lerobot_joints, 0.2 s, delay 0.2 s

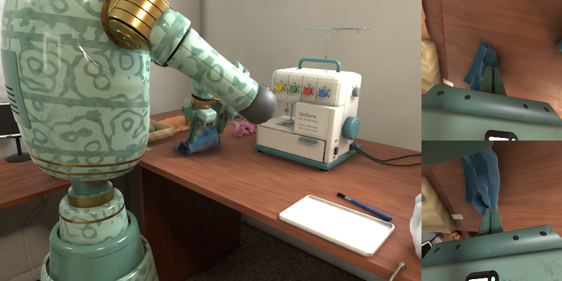R joints 59 22 -79 112 88 -96 103, 353 15 73, -4 31 -95, 16 -94 -31, 2. L joints 79 2 -93 69 113 -122 -59, 476 32 75, -7 31 -95, 16 -93 -32, 2. Torso joints 316. Base. Camera -243 -908 416, 56 77 -31, 81 -59 0
{"right_j1.pos": 58.7, "right_j2.pos": 22.0, "right_j3.pos": -79.3, "right_j4.pos": 111.5, "right_j5.pos": 87.8, "right_j6.pos": -96.1, "right_j7.pos": 102.9, "right_grip.pos": 2, "left_j1.pos": 78.9, "left_j2.pos": 1.6, "left_j3.pos": -93.4, "left_j4.pos": 69.0, "left_j5.pos": 112.6, "left_j6.pos": -121.7, "left_j7.pos": -58.5, "left_grip.pos": 2, "t1.pos": 316.3, "forward.pos": 0.0, "left.pos": 0.0, "turn_left.pos": 0.0}

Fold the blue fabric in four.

{"right_j1.pos": 59.5, "right_j2.pos": 22.5, "right_j3.pos": -84.3, "right_j4.pos": 108.7, "right_j5.pos": 86.3, "right_j6.pos": -101.0, "right_j7.pos": 105.1, "right_grip.pos": 4, "left_j1.pos": 72.3, "left_j2.pos": 0.4, "left_j3.pos": -88.3, "left_j4.pos": 65.6, "left_j5.pos": 98.9, "left_j6.pos": -108.5, "left_j7.pos": -68.5, "left_grip.pos": 4, "t1.pos": 316.3, "forward.pos": 0.0, "left.pos": 0.0, "turn_left.pos": 0.0}
